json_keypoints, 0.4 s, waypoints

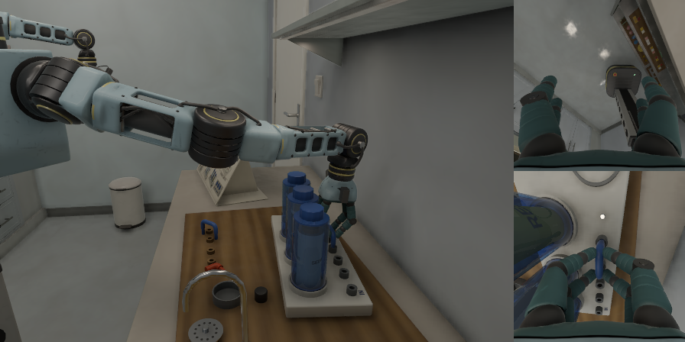R 444 -605 86, -4 8 -100, 60 -80 -9, 5, tips 18 -10 130, 19 11 131, -19 10 131, -19 -11 130. L 447 321 325, 0 0 -100, 0 -100 0, 112, tips 19 66 131, 19 -66 131, -19 -66 131, -19 66 131. Base. Camera -249 -842 470, 79 52 -32, 55 -84 0
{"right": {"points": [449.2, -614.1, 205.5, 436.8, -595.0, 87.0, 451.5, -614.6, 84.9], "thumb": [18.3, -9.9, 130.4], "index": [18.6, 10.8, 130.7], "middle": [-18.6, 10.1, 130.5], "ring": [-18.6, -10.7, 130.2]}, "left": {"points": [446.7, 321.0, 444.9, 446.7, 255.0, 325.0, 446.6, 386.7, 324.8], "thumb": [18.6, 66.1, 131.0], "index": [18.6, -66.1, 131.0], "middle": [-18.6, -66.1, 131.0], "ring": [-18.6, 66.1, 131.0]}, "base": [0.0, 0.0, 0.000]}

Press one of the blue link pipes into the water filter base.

{"right": {"points": [450.3, -614.6, 193.4, 438.2, -596.8, 74.9, 450.1, -612.7, 73.0], "thumb": [18.1, 16.4, 115.1], "index": [19.6, -31.7, 94.1], "middle": [-18.6, -31.6, 94.8], "ring": [-17.6, 28.6, 100.0]}, "left": {"points": [448.0, 319.1, 445.0, 448.1, 253.2, 325.0, 447.9, 384.9, 324.9]}, "base": [-0.2, -0.4, 0.001]}
